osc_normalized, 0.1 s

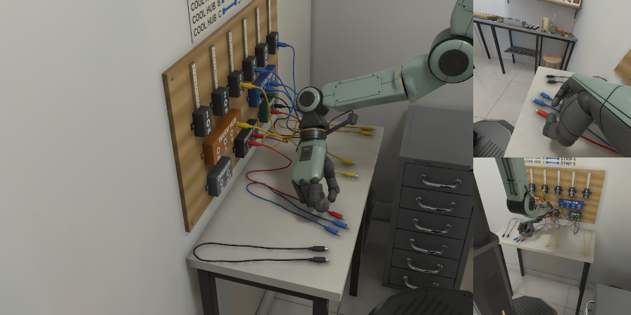R 306 233 27, -40 -6 -91, -16 99 0, 7, tips 22 37 129, 24 75 131, 8 52 90, -14 48 79. Base. Camera -223 1052 780, 61 -59 -53, -72 -69 -6

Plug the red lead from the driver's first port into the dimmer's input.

[-0.021, -0.013, -0.034, -0.013, -0.003, -0.043, 0.87, 0.000, 0.000, 0.000, 0.000, 0.000, 0.000, 0.000, 0.000, 0.000, 0.000, 0.000, 0.000, 0.000, 0.000, 0.000]
